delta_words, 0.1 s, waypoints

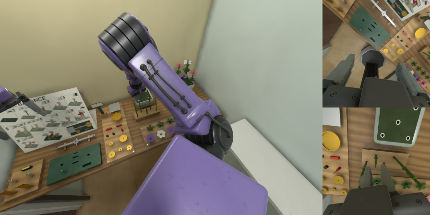R -146 560 504, -5 100 7, 77 0 64, 22. L -443 325 190, 0 100 0, 57 0 82, 94. Base. Head -55 52. Camera 730, 0 79 61, 100 0 0

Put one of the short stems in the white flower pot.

R left 1 down 20 near 1 L right 0 B500500500 E501500
